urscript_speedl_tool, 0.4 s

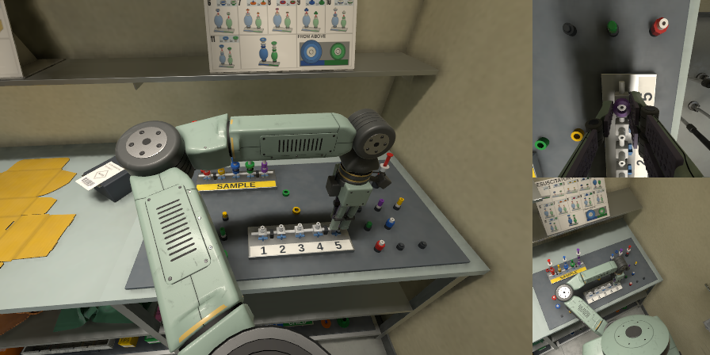R 182 453 343, 0 100 0, 7 0 -100, 21. Base. Camera 535, 0 67 74, 100 0 0

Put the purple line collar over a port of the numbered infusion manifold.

speedl(in_tool([0.000, 0.000, 0.026, 0.00, 0.00, 0.00]), a=5)
rq_move(219)
set_base([0.000, 0.000, 0.000])
